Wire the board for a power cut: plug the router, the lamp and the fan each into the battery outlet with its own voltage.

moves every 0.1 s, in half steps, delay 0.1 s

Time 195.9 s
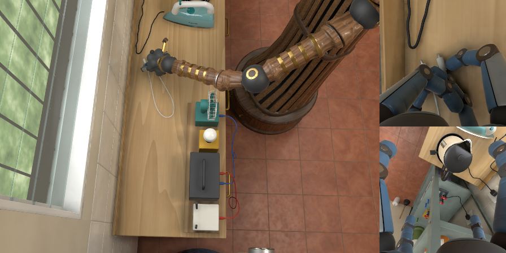C572 R518778589495600498405496530195t500390679i609500679m500609679r391500679e517712488 L445888470462578549579500562022t500521663i474500611m500479663r517500642e560789398

hold
L504496499
hold
hold
hold
Lt500493505m500506501
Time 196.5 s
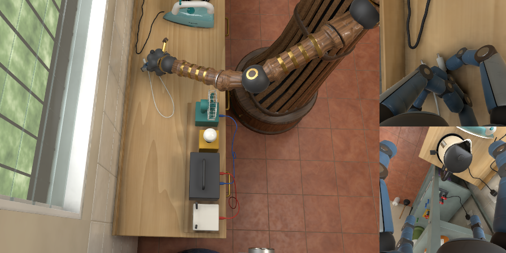C572 R518778589495600498405496530195t500390679i609500679m500609679r391500679e517712488 L446888470462578549579500562023t500521663i474500611m500479663r517500642e560788398

Lt500488499m500510493
Lt500483490m500510493
Lt500483489m500510492
Lt500483488m501509492
Lt500484488
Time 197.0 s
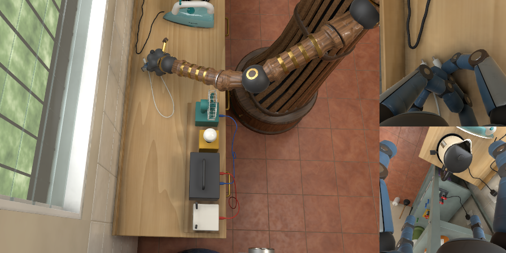C572 R518778589495600498405496530195t500390679i609500679m500609679r391500679e517712488 L446888470462578549579500562007t500510662i474500611m499484661r517500642e560788398

Lt500484488m501512491
Lt500484488
Lt500484487
Lt500484488
hold
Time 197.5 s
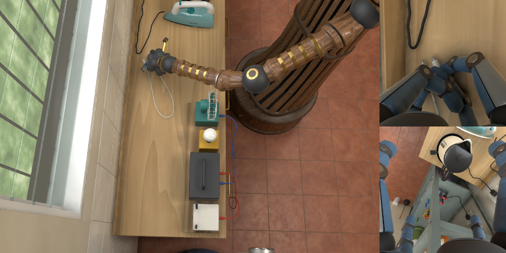C572 R518778589495600498405496530195t500390679i609500679m500609679r391500679e517712488 L446888470462578549579500562005t500504662i474500611m499479663r517500642e560788398

hold
hold
hold
hold
L501498498
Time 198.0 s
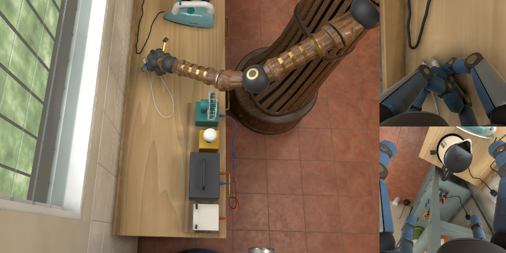C572 R518778589495600498405496530195t500390679i609500679m500609679r391500679e517712488 L446887470462578549579500561005t500502662i474500610m500478664r517500642e560788398

L501494498
L503490499
L504484501
L504478501
L504476499
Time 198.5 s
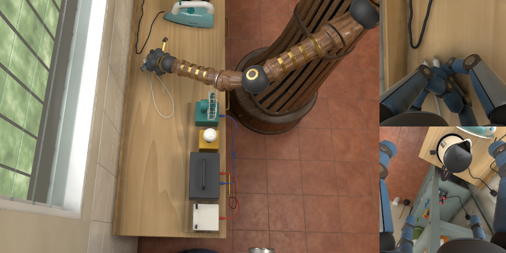C572 R518778589495600498405496530195t500390679i609500679m500609679r391500679e517712488 L446886470462578549579500562004t500500661i474500610m500476665r517499642e560787397

L503476499
L503476499
L504484499
hold
hold
